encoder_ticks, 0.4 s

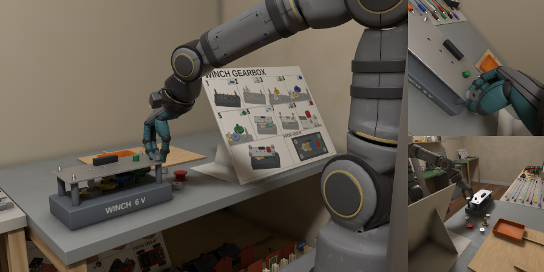R joints 12 -10 26 121 -10 34 23, 445 93 98, -1 0 -100, 100 -3 -1, 15, tips 12 27 104, 20 55 105, 5 53 104. Torso joints 387. Base. Camera -160 508 290, 73 -65 -20, -67 -75 -1
2182,1933,2341,3424,1936,2433,2313,15,12,27,104,20,55,105,5,53,104,387,0,0,2048

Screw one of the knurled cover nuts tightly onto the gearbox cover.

2213,2133,2570,3245,1543,2883,3209,0,14,39,100,19,47,102,4,47,102,387,0,0,2048
